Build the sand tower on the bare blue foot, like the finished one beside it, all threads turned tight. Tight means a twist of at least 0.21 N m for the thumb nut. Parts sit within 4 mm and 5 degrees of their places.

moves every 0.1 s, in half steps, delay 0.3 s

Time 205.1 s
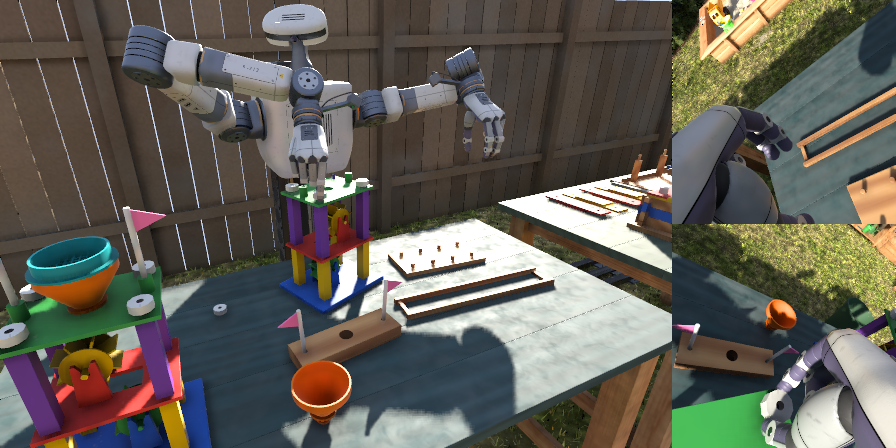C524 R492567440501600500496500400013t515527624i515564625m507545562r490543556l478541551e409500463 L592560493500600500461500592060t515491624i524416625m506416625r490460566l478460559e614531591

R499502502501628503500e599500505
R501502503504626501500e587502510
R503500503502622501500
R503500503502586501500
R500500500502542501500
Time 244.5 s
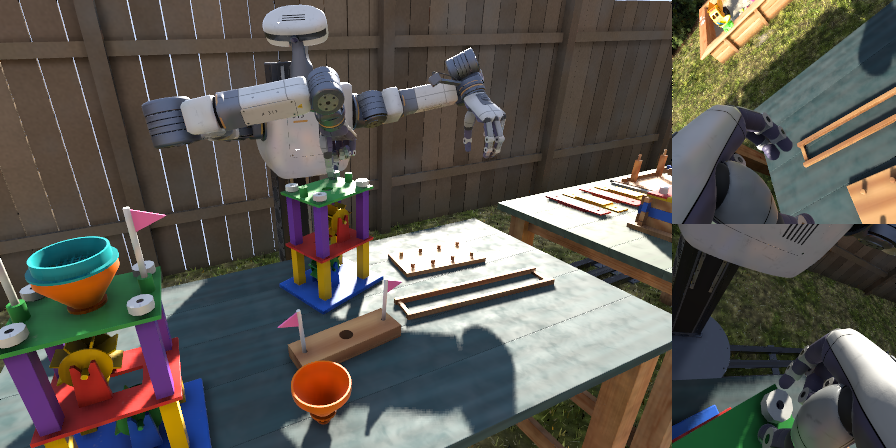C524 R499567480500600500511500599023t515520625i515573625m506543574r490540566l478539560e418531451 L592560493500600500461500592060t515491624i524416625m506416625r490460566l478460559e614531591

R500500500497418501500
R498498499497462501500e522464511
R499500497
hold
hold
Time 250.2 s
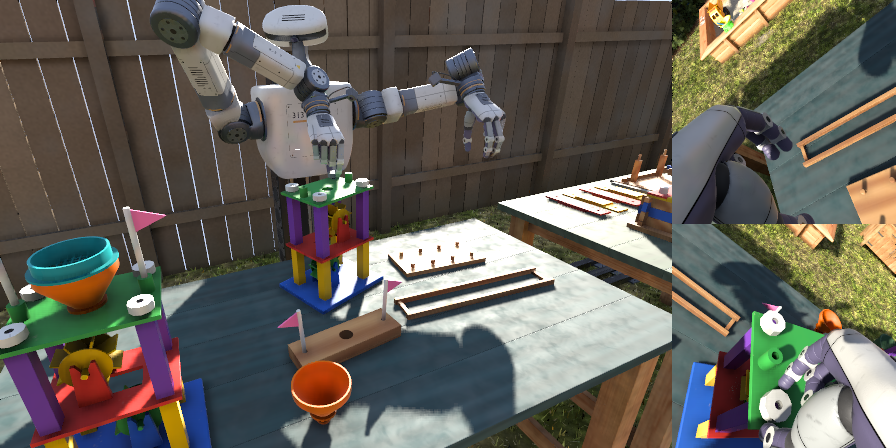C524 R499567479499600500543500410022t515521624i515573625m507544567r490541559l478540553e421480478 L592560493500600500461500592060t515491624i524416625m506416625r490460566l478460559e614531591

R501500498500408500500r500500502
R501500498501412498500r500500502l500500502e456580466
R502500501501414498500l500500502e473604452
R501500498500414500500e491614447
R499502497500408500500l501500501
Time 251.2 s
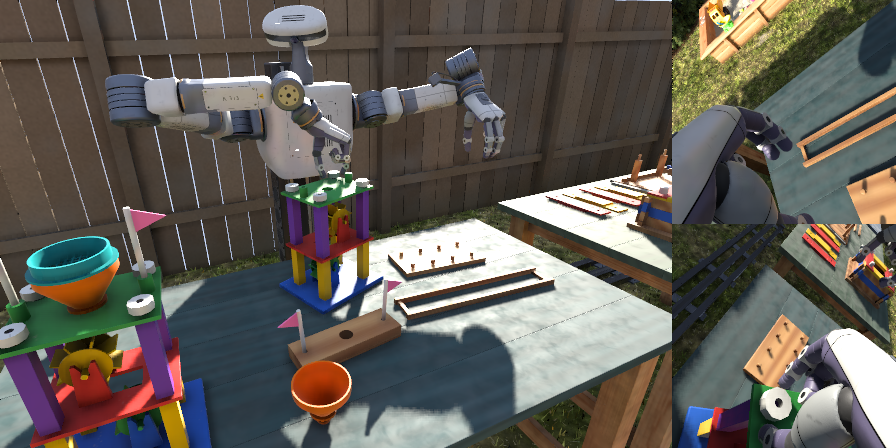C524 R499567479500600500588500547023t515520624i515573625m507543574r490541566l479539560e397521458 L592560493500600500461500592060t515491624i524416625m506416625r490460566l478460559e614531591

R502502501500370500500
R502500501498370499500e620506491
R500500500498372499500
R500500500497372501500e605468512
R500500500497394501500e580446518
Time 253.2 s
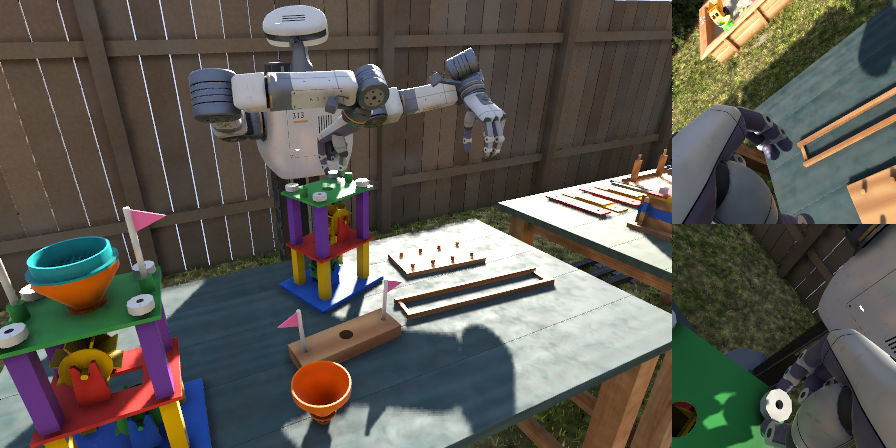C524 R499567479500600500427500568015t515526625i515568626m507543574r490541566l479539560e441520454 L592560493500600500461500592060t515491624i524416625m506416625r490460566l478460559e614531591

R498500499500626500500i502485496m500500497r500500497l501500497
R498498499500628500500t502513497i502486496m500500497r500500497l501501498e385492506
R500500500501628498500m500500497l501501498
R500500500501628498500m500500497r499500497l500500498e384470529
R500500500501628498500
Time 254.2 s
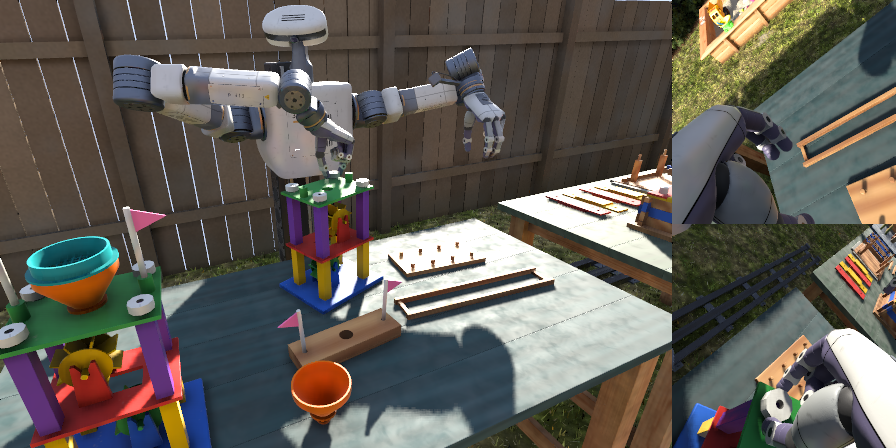C524 R499568479499600500585501553013t515527624i516567625m507543566r490540559l479540553e402513460 L592560493500600500461500592060t515491624i524416625m506416625r490460566l478460559e614531591

R500500500500580500500m500502499r500501499l500501499
R500498500500574500500
R500500500500572500500e549424565
R500500500500574500500r499501499e540466525
R500500500500584500500t502512497i501489497e542498486
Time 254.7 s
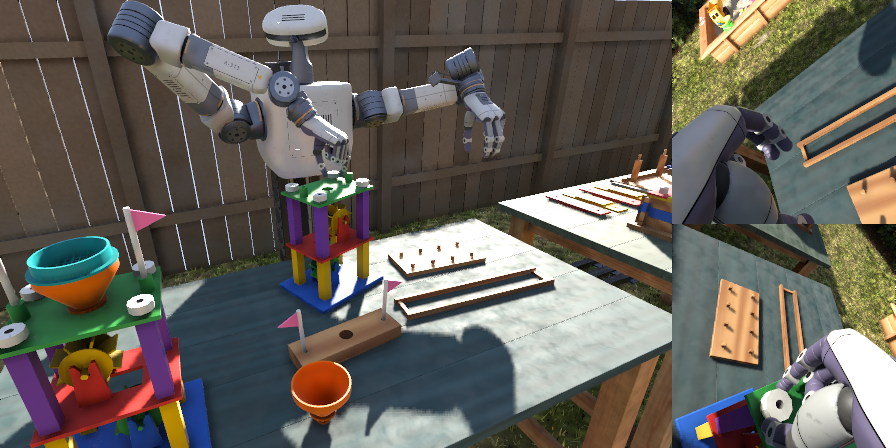C524 R499568479500600500598500481014t515527624i516566625m507544563r490542557l478542551e399488476 L592560493500600500461500592060t515491624i524416625m506416625r490460566l478460559e614531591

R503500499500598500500t502510498i501490498e561500477
R503500499501610498500t502512497i501489497r500501500
R504500501501620498500t502513497i501487497
R502500501500624500500t502514496e631462538
R502500501500626500500e620498504
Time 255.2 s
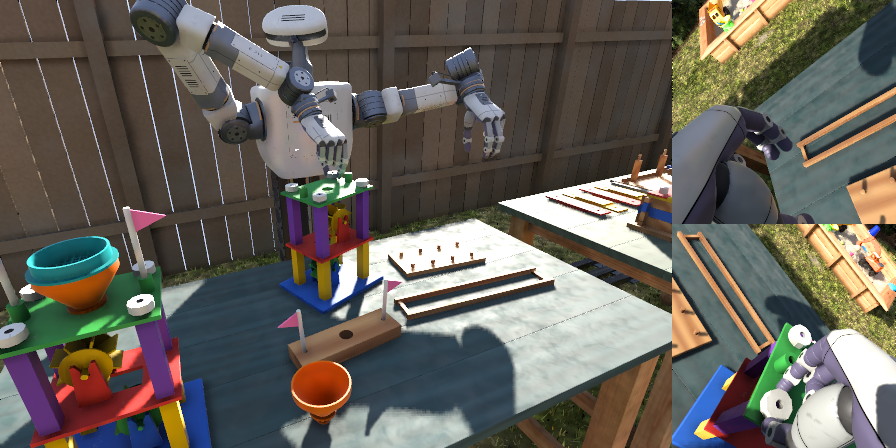C524 R499568479500600500563500422014t515527624i515567625m507545563r490542556l478542551e411479482 L592560493500600500461500592060t515491624i524416625m506416625r490460566l478460559e614531591

R500500500500598500500t502514497i502486496
R500500500500554500500t502513497e545514491
hold
R499500502502502501500t502512497i502489497
Rt501507498i501493498
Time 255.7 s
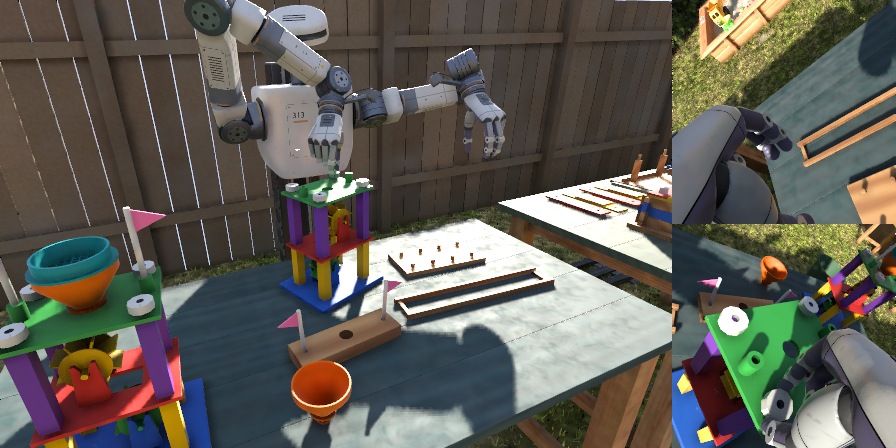C524 R500568479500600499476499403014t515527624i515566625m507545563r490543556l478542551e437475486 L593561493500600500461500592060t515491624i524416625m506416625r490460566l478460559e614531591

Rt501505499i501494499m500500501
Rt500504499i500496499
R498500499500496500500t500501500i500498500m500499500
R498500499500482500500t500499500i500501500m500500499e482508484
R499500497500442500500t500497500i500503500e443530453
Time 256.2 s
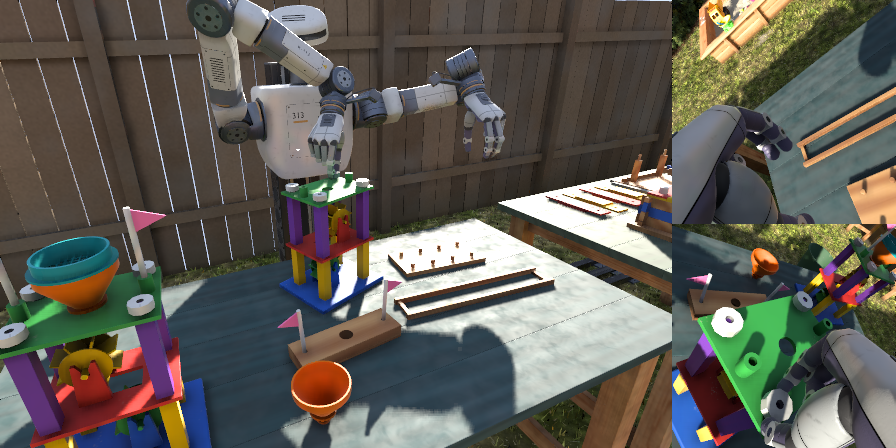C524 R500568479500600500473500404015t515526624i515567625m507545563r490543556l478542551e439476485 L592560493500600500461500592060t515491624i524416625m506416625r490460566l478460559e614531591

R499500497500404500500t500496500i500505500
R499502497500382500500m500500501r500499501l500500501
R498500499500380500500m500499505r500498503l501498503e368562453
R499500502500384500500m500498507r500499503l501497504
R499500502501388498500t500499500m499498508r500499506l500499504e384576468
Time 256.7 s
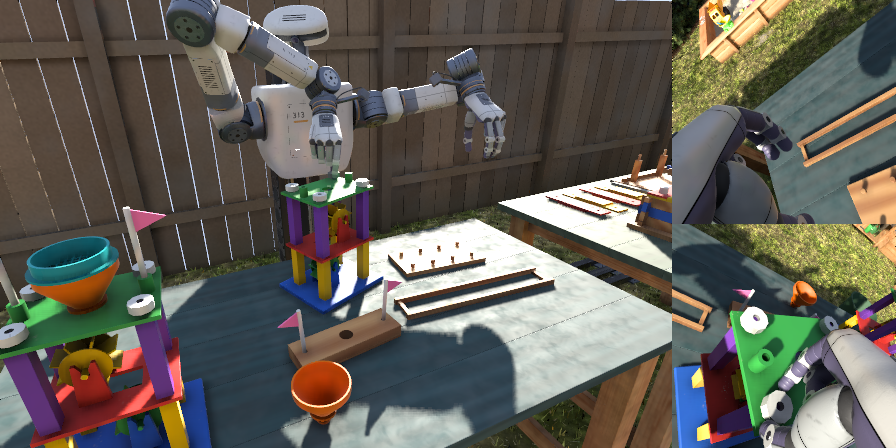C524 R499568479500600500517500401020t515523624i515571626m507545563r490543556l478542551e429480478 L593560493500600500461500592060t515491624i524416625m506416625r490460566l478460559e614531591

R500500500501396498500m499500506r500499505l500499503
R499500497501404498500m500500502r500500504
R501500498500410500500m500500502r500500502l501500502
R503500499500412500500m500500502r500500502e471590464
R502500501500410500500l500500502e489612453
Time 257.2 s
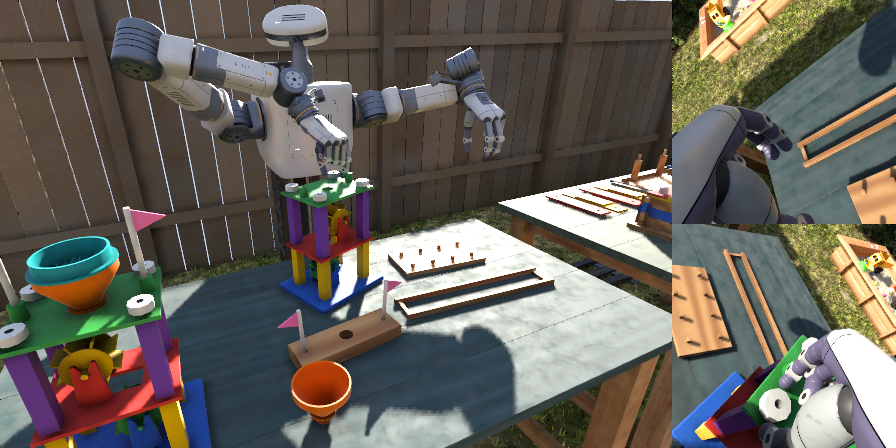C524 R499568479500600500589500455022t515521624i515573626m506543572r490541563l478539556e401497469 L592560493500600500461500592060t515491624i524416625m506416625r490460566l478460559e614531591

R500502500500404500500e510628447
R499500497500394500500r500500501e536616450
R501502498500386500500l501500501
R502500501500380500500
R501500503500376500500e599532470
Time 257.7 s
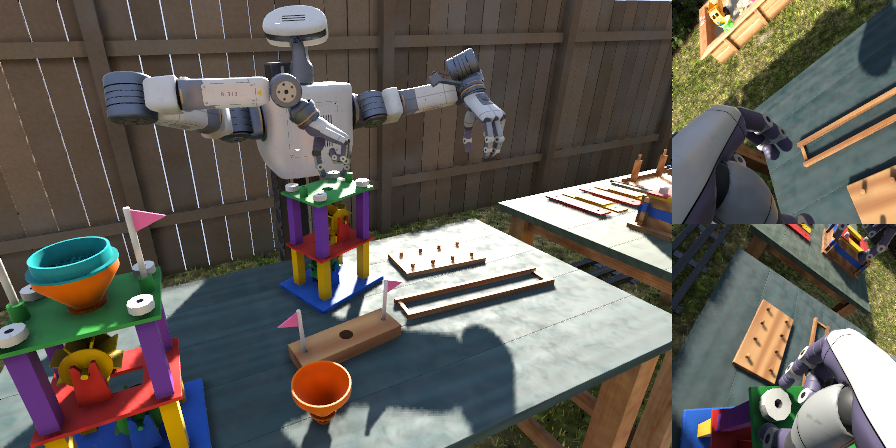C524 R499567479500600500595500530022t515521624i515573626m506543574r490541565l478539559e396520459 L592560493500600500461500592060t515491624i524416625m506416625r490460566l478460559e614531591

R502500501500376500500
R500502500500376500500e614506485
R500502500500376500500e615492494
R500500500497374501500
R502500501497376501500e599456512
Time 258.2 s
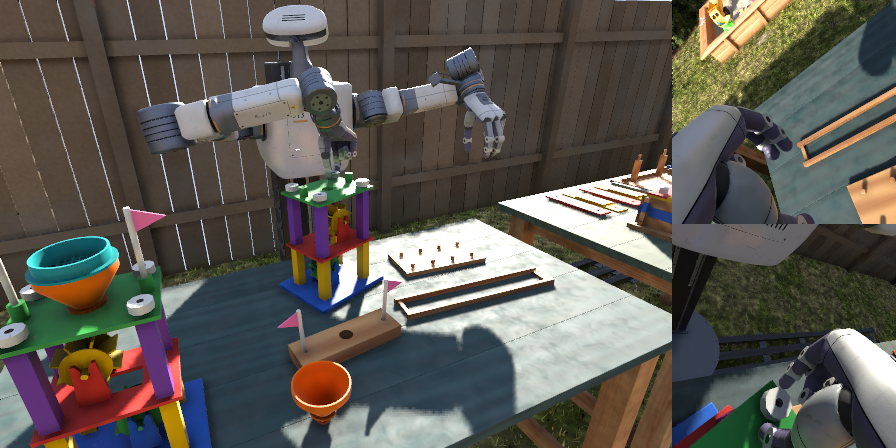C524 R499567479500600500526500597022t515521624i515573626m506543574r490541566l479539559e415534451 L592560493500600500461500592060t515491624i524416625m506416625r490460566l478460559e614531591

R502502501497390501500e580428520
R500500500497432501500
hold
hold
R499500497
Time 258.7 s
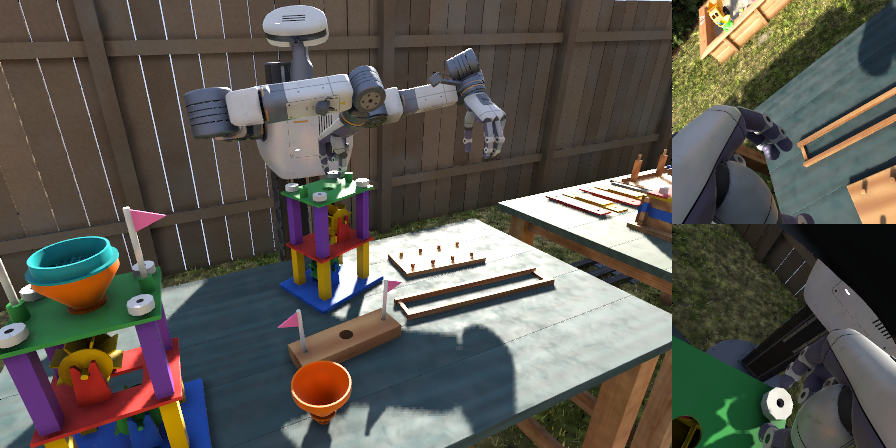C524 R500568479500600501434500575022t515521624i515573626m506543574r490541566l479539559e439528452 L593560493500600500461500592060t515491624i524416625m506416625r490460566l478460559e614531591

hold
hold
R501500503500498500500t500504500i500494500e501488503
R500500500500496500500e503480505
R502500501500494500500t500504500i501493500e500476506
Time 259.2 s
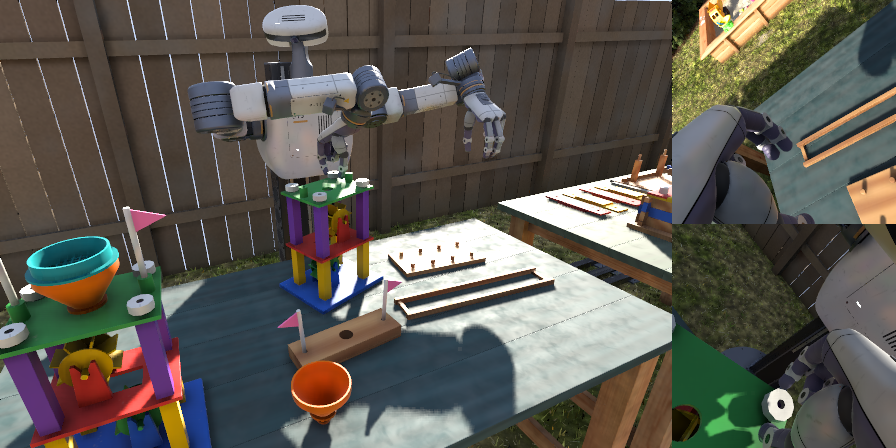C524 R499567479500600500430500571022t515521624i515573626m506543574r490541566l479539559e441525453 L592560493500600500461500592060t515491624i524416625m506416625r490460566l478460559e614531591

Rt500504500i501493499e503484505
R501500503500496500500i500496499
R500500500500504500500t500504500i500499499
R500500500498544499500t500504499i500494499e470496497
R500500500500592500500t500508498i501488498m500500498r500500497l500500498
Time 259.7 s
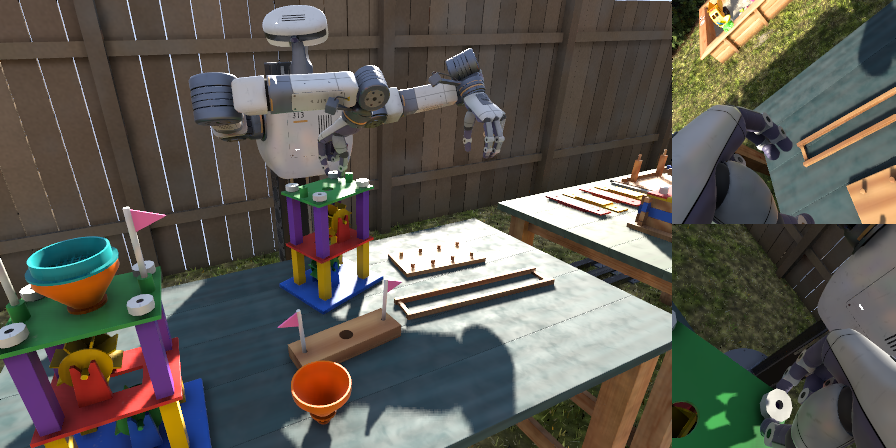C524 R500567479500600500428500569014t515526624i516566626m506543574r490541566l479539559e442521454 L592560493500600500461500592060t515491624i524416625m506416625r490460566l478460559e614531591

R498500499500624500500t501512497i502484496m500500497
R499502497500630500500t502513496m500500497r500500497l501500497
R499502497500632500500t502515496i502485495m500500497r500500497e381492507
R500500500501632498500m500500497r500500497l501501498
R500500500501632498500m500500497r500500497l500500498e379466532
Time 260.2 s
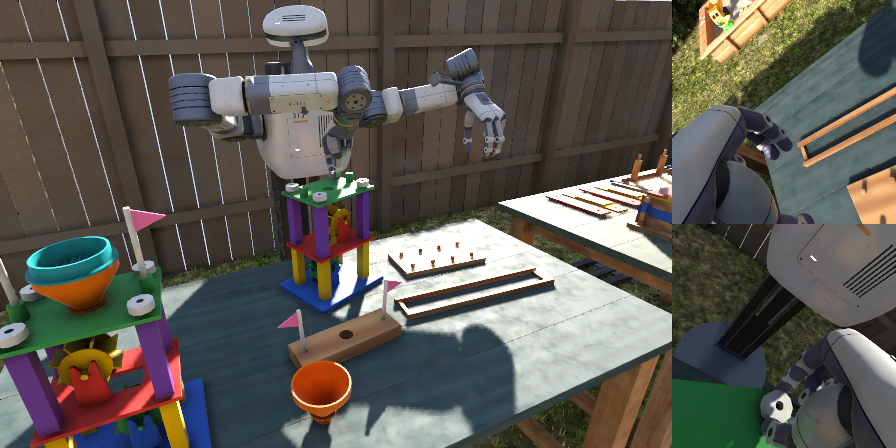C524 R500568479500600499479501598012t514527624i515564626m506543572r490541564l479539558e431521453 L592560493500600500461500592060t515491624i524416625m506416625r490460566l478460559e614531591

R499500497501630498500
R499500497499620497500m500500497r500500497l500500498e416442549
R500500500499610497500
R500500500499598497500t503515496m500500497r500501497l500501498e466416556
R500500500501588498500
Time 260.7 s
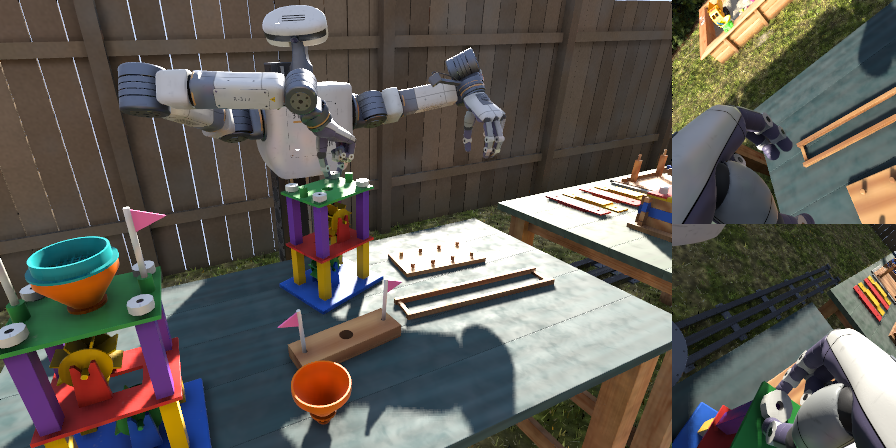C524 R499568479499600500577501564012t514527624i515564625m506543568r490540560l479539554e405516458 L592560493500600500461500592060t515491624i524416625m506416625r490460566l478460559e614531591

R500500500501580498500e509398566
R500500500500578500500m500501498r499501499l500501499
R500500500500576500500
R499500502500576500500e544432547
R500500500500578500500e541474510
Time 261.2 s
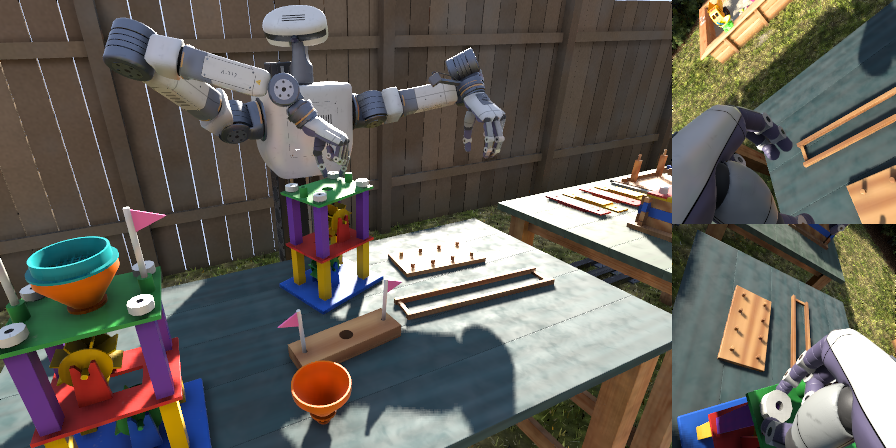C524 R499568479500600500600500492012t515527624i515564625m506543564r490541557l479540552e397496471 L592560493500600500461500592060t515491624i524416625m506416625r490460566l478460559e614531591

R501500498500590500500e553496483
R501500498500608500500
R502500501501622498500
R504500501500628500500
R504500501500630500500e629486517
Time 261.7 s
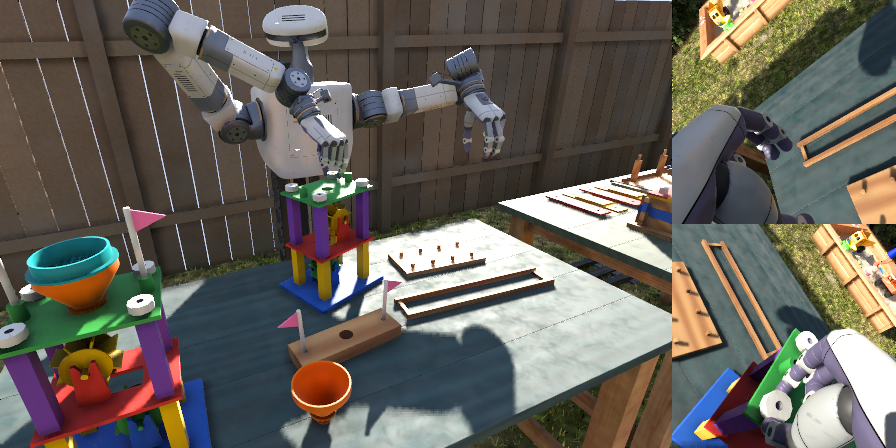C524 R499568479500600500572500431012t515527624i515564625m507544563r490542556l478541551e407482479 L592560493500600500461500592060t515491624i524416625m506416625r490460566l478460559e614531591

R500500500500632500500e618510497
R500500500500604500500
R500500500500558500500
hold
hold
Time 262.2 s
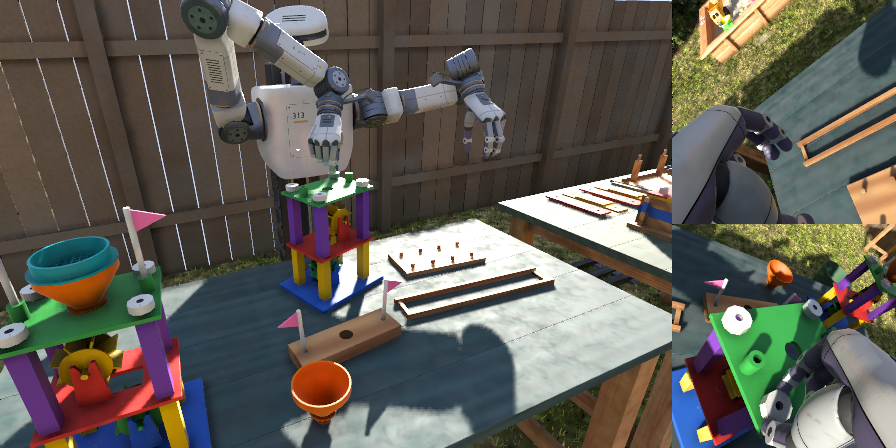C524 R499568479500600499475500403012t515527624i515564625m507544563r490542556l478541551e436476484 L593560493500600500461500592060t515491624i524416625m506416625r490460566l478460559e614532591

hold
hold
hold
R500500500500498500500t501512497i502488497m500501500r500501499
R500500500500486500500t501505499i501495499
